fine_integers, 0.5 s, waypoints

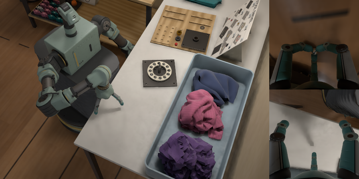R 443 -182 824, 0 0 -100, 0 100 0, 142, tips 0 -82 147, 71 41 147, -71 41 147. L 178 319 17, 0 0 -100, 81 59 0, 14, tips 0 15 132, 12 -7 132, -13 -7 132. Base. Camera 1063 -678 2110, -36 42 -83, 78 62 -2
44327,-18171,82408,0,-31390,-10,14210,0,-8182,14668,7068,4080,14675,-7070,4079,14674,17810,31850,1734,-14201,-27985,-21,1353,0,1515,13174,1238,-666,13165,-1319,-732,13186,0,0,0

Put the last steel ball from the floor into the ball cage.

44338,-18171,82366,-8,-31399,-6,14210,0,-8180,14669,7067,4080,14675,-7068,4078,14675,17938,31801,5986,-14149,-28031,3,27,0,1032,12964,540,-298,12874,-657,-383,12842,4,-4,-12
